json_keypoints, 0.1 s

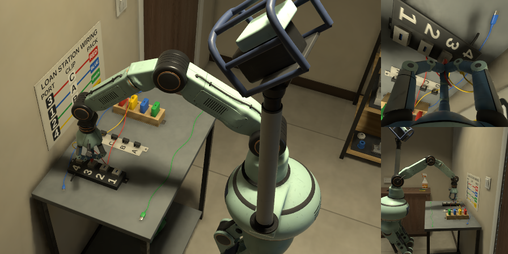R 572 124 66, -1 0 -100, 100 -1 -1, 1, tips 0 -8 131, 8 4 131, -7 4 131. Base. Camera -129 1140 1435, 22 -67 -70, -93 -36 5
{"arm": {"points": [573.2, 124.0, 186.0, 562.0, 124.3, 66.0, 582.6, 124.1, 65.9], "thumb": [0.0, -8.1, 130.9], "index": [7.6, 4.1, 131.0], "middle": [-7.3, 3.5, 131.3]}, "base": [0.0, 0.0, 0.000]}

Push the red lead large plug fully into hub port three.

{"arm": {"points": [573.3, 124.1, 183.5, 562.3, 124.3, 63.5, 582.3, 124.1, 63.4], "thumb": [0.0, -5.1, 129.3], "index": [2.6, 1.1, 128.0], "middle": [-1.3, 0.5, 127.7]}}
